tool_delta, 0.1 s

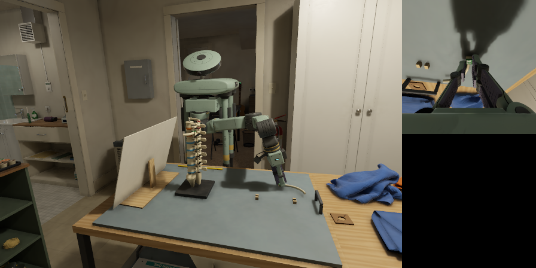R 326 448 908, 29 96 -1, 5 -1 100, 12. Base. Camera 1355, -1 24 97, 100 4 0

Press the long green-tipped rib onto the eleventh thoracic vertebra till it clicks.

R506492451504500514488
